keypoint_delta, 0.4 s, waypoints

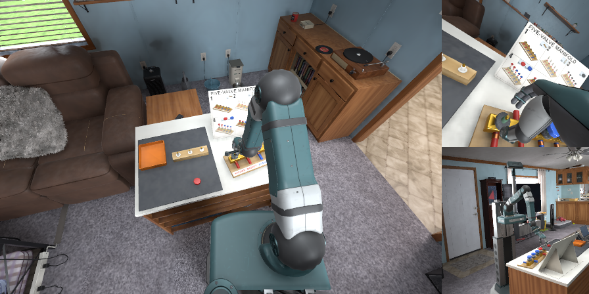R 78 820 518, -11 99 0, -1 0 100, 50, tips 15 15 124, 23 79 125, 7 79 125. Base. Head 0 56. Camera 1744, 0 83 56, 100 0 0

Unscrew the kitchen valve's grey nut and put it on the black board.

R520529491448491522476491510t500500500i500499500m500499500 B500500500 E499500
